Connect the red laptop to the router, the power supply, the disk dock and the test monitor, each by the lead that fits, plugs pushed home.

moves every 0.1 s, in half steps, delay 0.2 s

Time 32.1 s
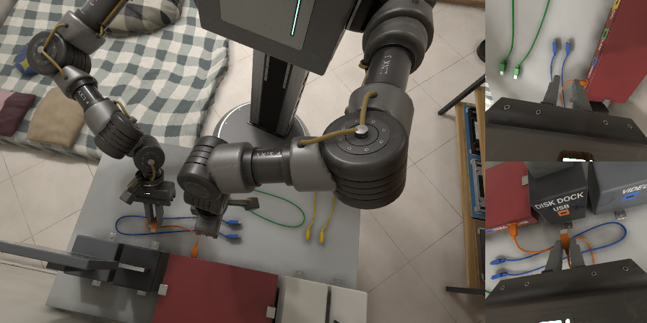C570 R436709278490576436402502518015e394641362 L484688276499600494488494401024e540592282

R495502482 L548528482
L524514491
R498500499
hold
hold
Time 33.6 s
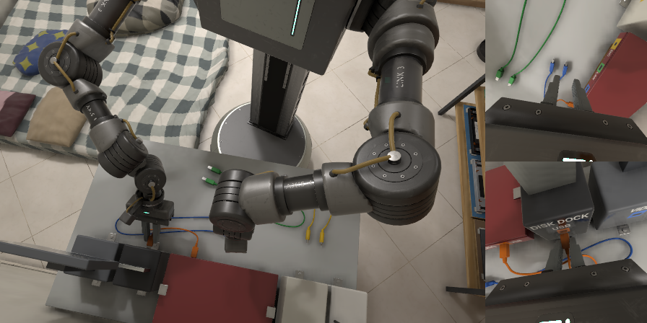C570 R434711269487576437402499519015e399641358 L494693273500600500497500400024e548596278

R493500470
R495500477
R497500491498500499500
R500500500500500500500
R501500503
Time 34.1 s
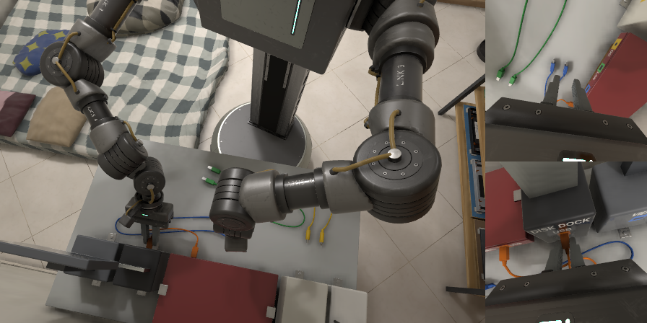C570 R434711268488576437402499519015e400641357 L494693273500600500497500400024e548596278

R501500503
hold
hold
hold
R502500501501500498515 L500520515
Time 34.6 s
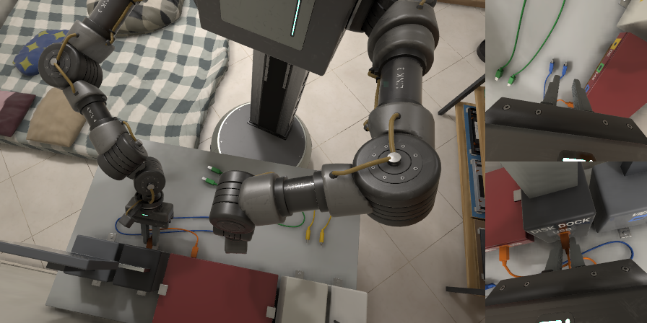C570 R434711268487576437402499519015e400641357 L494693272500600500497500400024e549596278

L500540532
L500556546
R499494504 L498560546
R500472513e489480501 L498566539
R503446522 L498570527
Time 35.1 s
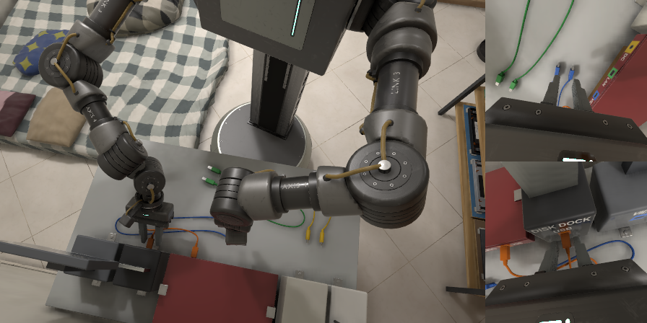C570 R434710268488577437402500519030e399641357 L494703280500600500497500400024e547603278

R506434527e487476502 L500568515e489546503
R506440527e487470502 L503562505e490540505
R503462518 L502548501e495534503
L500534500500500500475e495526503
L500520500e499514502
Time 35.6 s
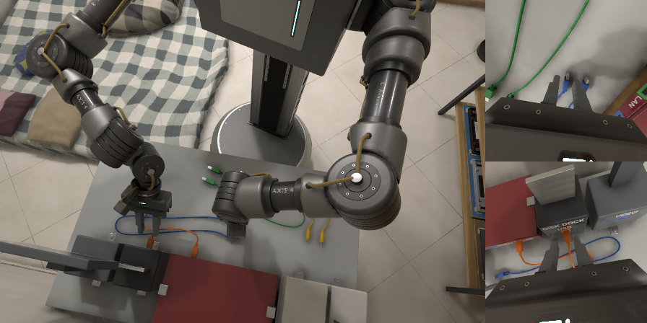C570 R435698274488576436402500519030e395634358 L494718283500600500497500400024e544614279

Le502504501
hold
L500500500
hold
R499498502500500500507 L500494500
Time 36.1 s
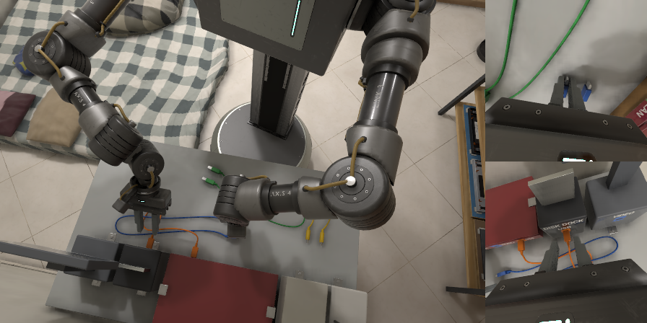C570 R435698274488577437402500519030e395634358 L494721283500600500497500400009e544616279

R491496510499500497500 L501470498496504501500
R481492519498500493500 L497442497489512501500
R471486531497500489500 L482414498480524502500e486426506
R465482537499500485500 L458404499472538504500e468418515
R462482540497500484500 L422422502463552509500e445430527
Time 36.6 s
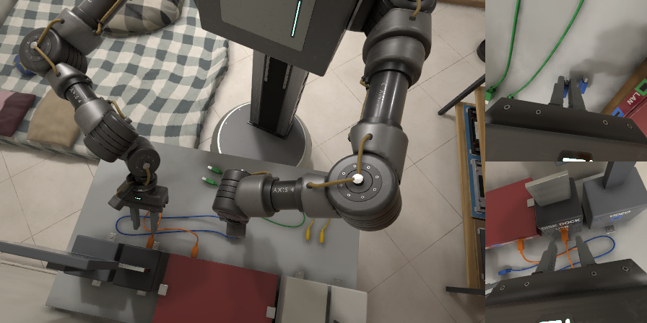C570 R432696277491576436402504519037e391634362 L493711282499600494490493401009e544608279

R460484540497500484500 L392456503460562513500
R461482538497500484500 L373476503460566519500
R461480538499500485500 L365482507461570523500
R463482538497500484500 L364482511464570528500e463508518
R464482539497500484500 L364482513466570533500e478512510
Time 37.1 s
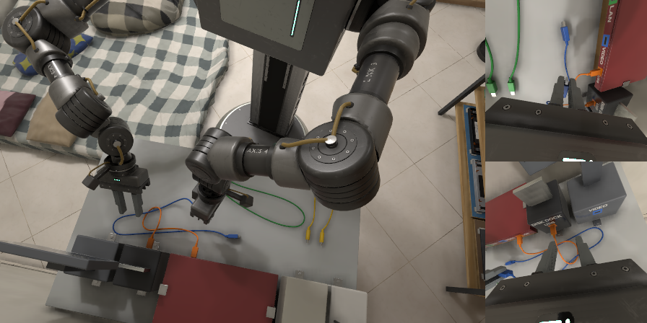C570 R423692286501575434403517519037e379633377 L467699283477592468447461425009e529599286

R464482541497500482500 L363482515471570537500e498522499
R462482540499500483500 L362482517477570539500
R461482538499500485500 L362480519482570543500
R463480537497500484500 L363478521487570546500
R463480538497500484500 L366476524491570548500e505604497
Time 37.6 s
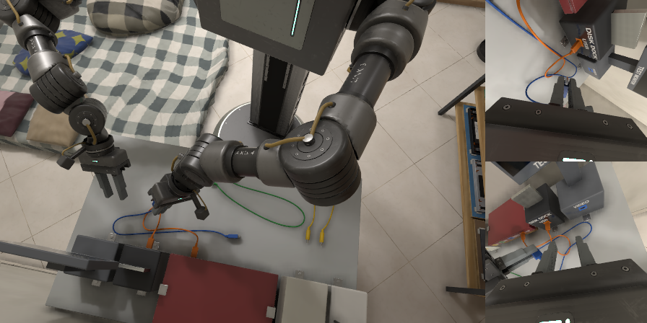C570 R414687296511573433407531518037e370632394 L434695288435572476433431474009e526606287

R463482538497498484500 L373476524496568547500e492612512
R469484532498498487500 L397480520499556542500
R478490524499500491500 L426484514500544532500
R488494513 L460492508501524517500
R496498505499500497500 L487496502
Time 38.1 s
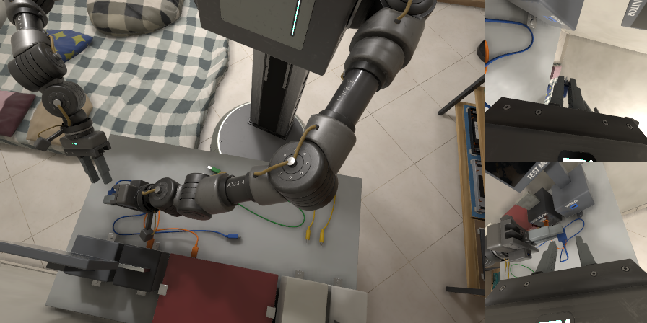C570 R405683304519570431411542517037e366630408 L406690293412545513455411506009e522627290

L500498500501502503500
hold
hold
hold
R502510488
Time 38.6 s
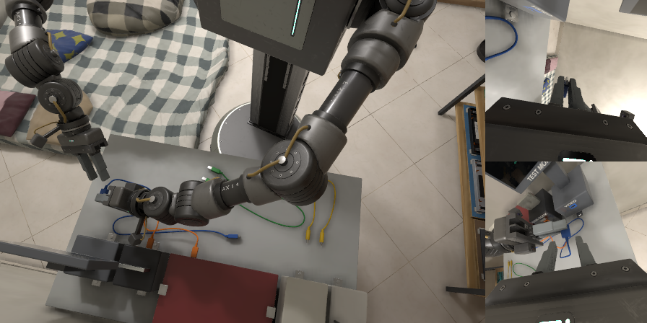C570 R405683305520569431411543517037e365630410 L404690294411542518459409508009e521629292

R503520476
R508528467
R507528466501500503500
R509524473
R505518483
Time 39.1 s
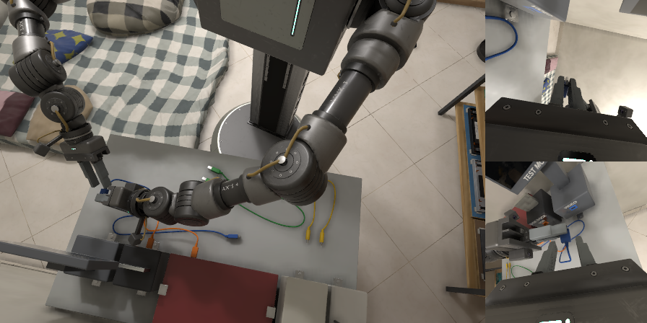C570 R406688299520570431411542517037e367633404 L404690294411542518459409508009e521629292

hold
R501502498
L500500500
R501500498500500500463
hold
hold
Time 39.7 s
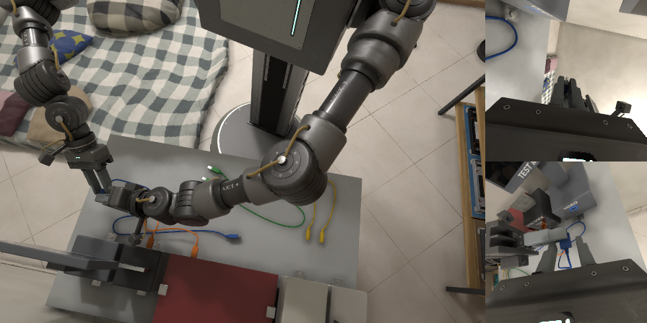C570 R407690297520570431411542517037e368634402 L404690294411542518459409508009e521630292

hold
R499498502
hold
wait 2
L503500499500500500517
hold
